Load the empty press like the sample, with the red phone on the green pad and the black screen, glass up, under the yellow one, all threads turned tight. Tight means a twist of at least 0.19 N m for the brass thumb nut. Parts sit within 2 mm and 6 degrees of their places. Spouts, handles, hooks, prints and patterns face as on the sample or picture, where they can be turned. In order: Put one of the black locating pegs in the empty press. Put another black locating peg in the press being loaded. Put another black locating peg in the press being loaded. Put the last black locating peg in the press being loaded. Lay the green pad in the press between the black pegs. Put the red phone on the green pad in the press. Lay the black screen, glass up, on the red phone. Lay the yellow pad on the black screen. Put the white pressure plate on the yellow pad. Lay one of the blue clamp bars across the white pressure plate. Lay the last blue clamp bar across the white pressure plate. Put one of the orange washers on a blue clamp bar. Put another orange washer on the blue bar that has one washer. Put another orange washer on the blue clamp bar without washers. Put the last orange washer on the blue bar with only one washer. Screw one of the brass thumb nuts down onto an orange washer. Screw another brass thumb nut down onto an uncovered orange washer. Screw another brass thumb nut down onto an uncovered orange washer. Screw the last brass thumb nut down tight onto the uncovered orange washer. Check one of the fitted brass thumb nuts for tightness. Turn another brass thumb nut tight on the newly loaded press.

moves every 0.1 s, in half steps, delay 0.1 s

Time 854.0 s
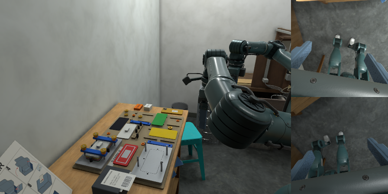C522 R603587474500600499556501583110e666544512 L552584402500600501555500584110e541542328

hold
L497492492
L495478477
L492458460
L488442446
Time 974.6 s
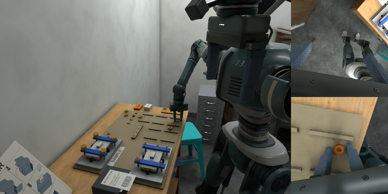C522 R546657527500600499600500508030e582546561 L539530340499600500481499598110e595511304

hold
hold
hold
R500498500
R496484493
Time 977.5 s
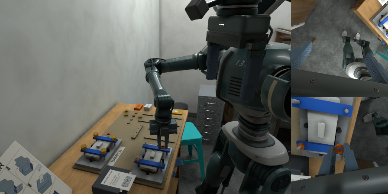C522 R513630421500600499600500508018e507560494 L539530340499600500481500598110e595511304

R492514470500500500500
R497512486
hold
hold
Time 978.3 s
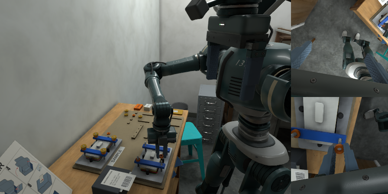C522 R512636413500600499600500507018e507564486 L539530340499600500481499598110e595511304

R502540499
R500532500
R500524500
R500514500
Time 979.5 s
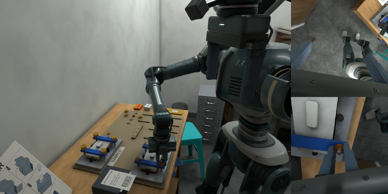C522 R512644413500600499600500507018e508568485 L539530340499600500481499598110e595511304

hold
hold
hold
R498490505500504500500
R495474515500514500500
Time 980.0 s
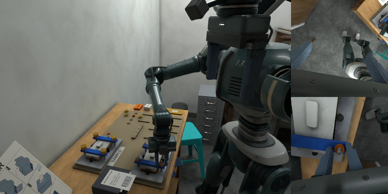C522 R512644413500600499600500507027e508568485 L539530340499600500481499598110e595511304

R488468536500524500500
R482472561500532500500e501478562
R475480586502538499500e506476579
R472488596502538499500
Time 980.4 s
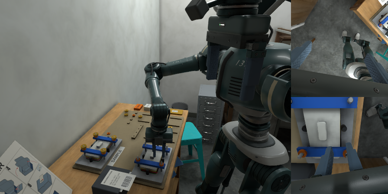C522 R508637425500600499599500484027e508563498 L539530340499600500481499598110e595511304

R469492603500538500500
R469496603500538500500
R469498603500540500500
R470500605502540499500
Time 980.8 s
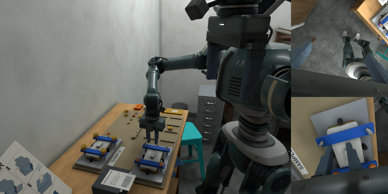C522 R502636445500600499592500460027e512561514 L539530340499600500481499598110e595511304

R470502602502538499500
R470504602500538500500
R469504603500538500500e548484565
R469504603500538500500
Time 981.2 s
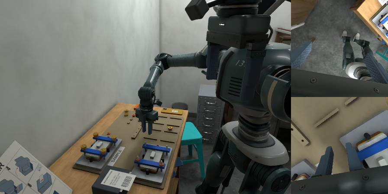C522 R496637467500600499576499435027e522559531 L539530340499600500481499598110e595511304

R469504603500538500500
R469508603502538499500
R469508603502538499500
R469508603500538500500
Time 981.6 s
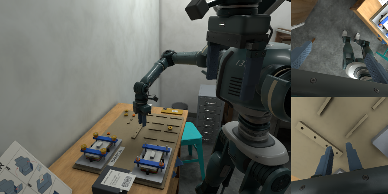C522 R489638489500600499555499416027e533557542 L539530340499600500481499598110e595511304

R470508605500540500500
R469508603502538499500
R469508603503538501500
R469510603501538502500
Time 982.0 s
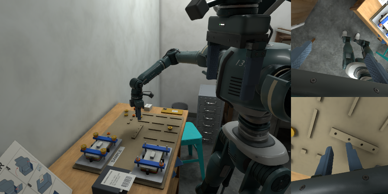C522 R482639511501600499529499404027e540556548 L539530340499600500481499598110e595511304

R470512602500538500500e505496504
R469512600500538500500
R470512597503538501500
R475512586503538501500
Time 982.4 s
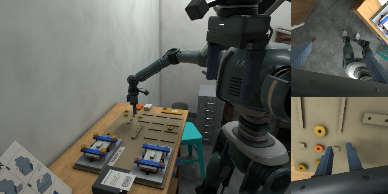C522 R476642533500600499500499400027e542556549 L539530340499600500481499598110e595511304

R479512569500538500500
R484512548500538500500
R489508529501530502500
R495504512501514502500
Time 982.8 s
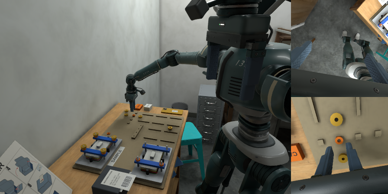C522 R471645547500600499470499405027e539558547 L539530340499600500481499598110e595511304

hold
hold
hold
R504510495502500499503
R507522489
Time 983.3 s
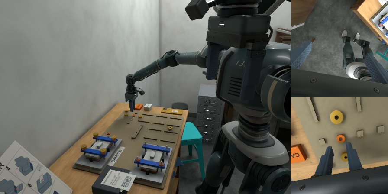C522 R471645547500600499469499405027e539558547 L539530340499600500481499598110e595511304

R506528490500500500500
R503530494
R501528497
R502524499
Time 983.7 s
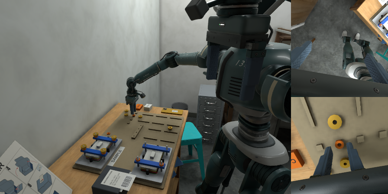C522 R472650546500600499469499405030e539560546 L539530340499600500481499598110e595511304

R501518502
R500514500
R499508498
hold
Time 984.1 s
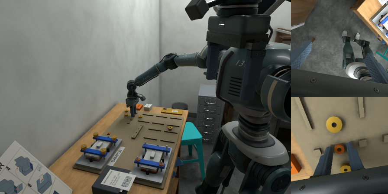C522 R473655546500600499469499405030e538562545 L539530340499600500481499598110e595511304

hold
R500500500500500500486
hold
hold
hold
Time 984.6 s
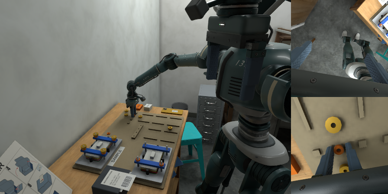C522 R472655546500600499469499405019e537562545 L539530340499600500481499598110e595511304

R502498499
R503484489
R505470476
R509464451
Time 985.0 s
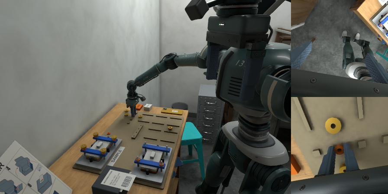C522 R473654545500600499469499405019e538562546 L539530340499600500481499598110e595511304

R516464427
R520466410
R520468406
R520470401e491486496
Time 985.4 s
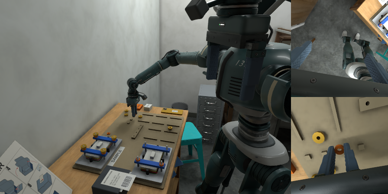C522 R476645528500600500469500405019e541557548 L539530340499600500481499598110e595511304

R522472400
R522474398
R523476399
R521476399498500501500
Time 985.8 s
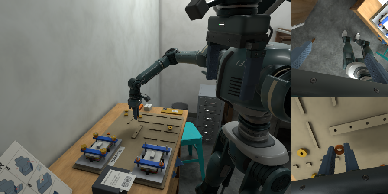C522 R481639506500600500469500405019e537556546 L539530340499600500481500598110e595511304

R521476399
R522478400e462496469
R522480398
R523482399
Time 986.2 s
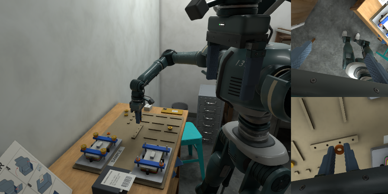C522 R485635487500600499469499405019e532556542 L539530340499600500481500598110e595511304

R522482398
R522484400
R522488400
R520494410
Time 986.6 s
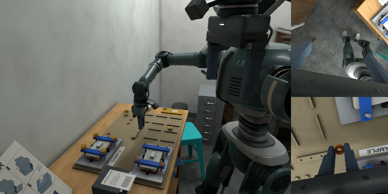C522 R490631466500600500469500405019e522557531 L539530340499600500481499598110e595511304

R517500424e467502445
R512508447
R506514469
R504512486
